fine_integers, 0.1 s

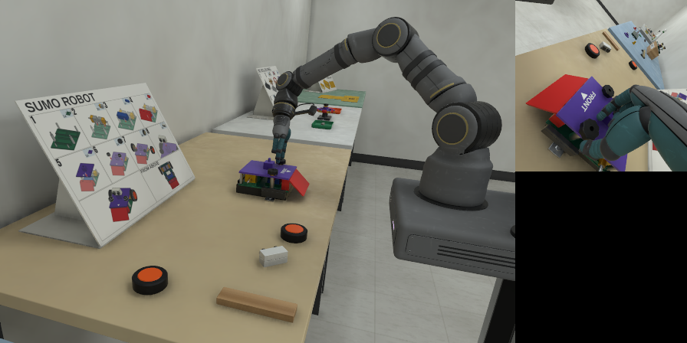R 477 -114 87, 0 0 -100, 2 100 0, 22, tips 13 15 105, 13 63 105, 6 36 62. Base. Camera 263 868 378, 26 -91 -32, -96 -29 5
47671,-11401,8693,277,31392,-1,2222,1284,1511,10476,1269,6342,10544,560,3645,6237,0,0,0

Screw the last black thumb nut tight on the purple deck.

47677,-11478,8089,-5624,30915,59,2275,1292,1515,10480,1301,6398,10544,561,3647,6248,5,17,1
